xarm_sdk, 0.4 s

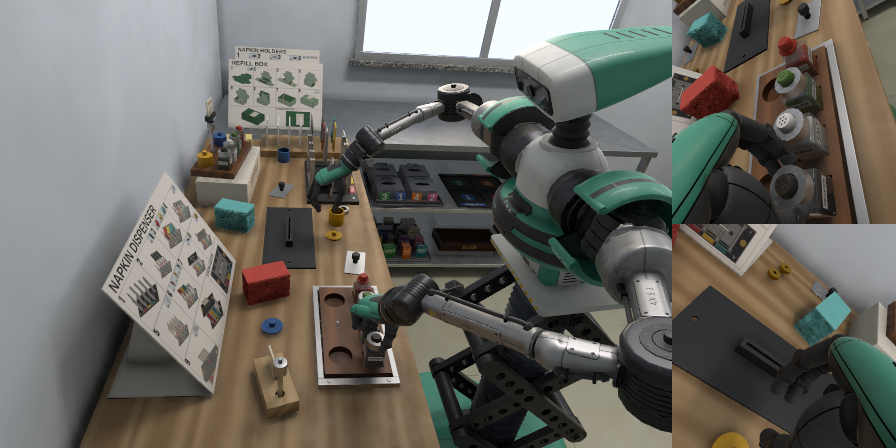R 479 -318 110, 0 0 -100, 100 -1 0, 30, tips 15 24 124, 24 69 126, 6 69 125, -10 40 66, -22 39 59. L 408 157 82, 0 1 -100, -36 93 1, 31, tips 16 -24 125, 24 -71 125, 6 -70 125, -10 -43 56, -22 -42 51. Base. Camera 587 791 751, -11 -84 -53, -99 8 7
right.set_servo_cartesian([478.5, -317.7, 110.3, 179.9, -0.2, 89.4])
right.set_gripper_position(267)
right.move_thumb(15.3, 24.0, 124.3)
right.move_index(23.6, 69.3, 125.8)
right.move_middle(5.9, 69.0, 124.7)
right.move_ring(-10.1, 40.3, 66.1)
right.move_little(-21.6, 39.2, 59.4)
left.set_servo_cartesian([407.9, 157.0, 81.8, 179.3, 0.4, -158.8])
left.set_gripper_position(277)
left.move_thumb(16.2, -24.1, 124.7)
left.move_index(24.0, -70.5, 125.2)
left.move_middle(6.4, -70.3, 125.1)
left.move_ring(-10.3, -42.7, 56.0)
left.move_little(-21.9, -41.8, 51.3)
base.move(0.0, 0.0, 0.0)

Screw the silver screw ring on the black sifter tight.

right.set_servo_cartesian([478.6, -317.7, 110.6, 179.9, -0.2, 89.4])
right.set_gripper_position(269)
right.move_thumb(15.4, 24.0, 124.3)
right.move_middle(5.9, 69.1, 124.7)
right.move_ring(-10.2, 39.7, 65.9)
right.move_little(-20.9, 39.3, 59.0)
left.set_servo_cartesian([408.3, 155.8, 82.7, 180.0, 0.1, -205.2])
left.set_gripper_position(148)
left.move_thumb(17.3, -43.5, 118.8)
left.move_index(22.6, -60.0, 122.8)
left.move_middle(6.1, -60.1, 121.7)
left.move_ring(-10.5, -42.8, 55.9)
left.move_little(-21.2, -40.9, 52.1)
